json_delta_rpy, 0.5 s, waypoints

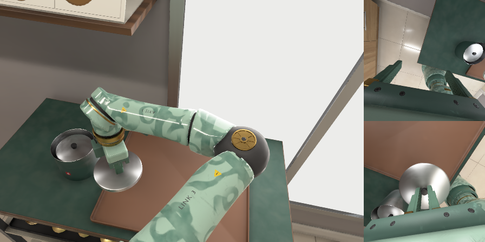R 443 -154 139, 0 -1 -100, -84 -54 1, 17. L 466 282 306, 0 0 -100, 0 -100 0, 110. Base. Camera 85 -332 712, 69 3 -72, 11 -99 6

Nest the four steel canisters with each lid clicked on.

{"right": {"position": {"x": 37.4, "y": 135.7, "z": 11.7}, "rotation": {"roll": 0.4, "pitch": -0.3, "yaw": 0.1}, "grip": 0.00}, "left": {"position": {"x": -0.3, "y": 0.1, "z": 0.0}, "rotation": {"roll": -0.1, "pitch": 0.0, "yaw": 0.0}}, "base": {"forward": 0.0, "left": 0.2, "turn_left": 0.0}}
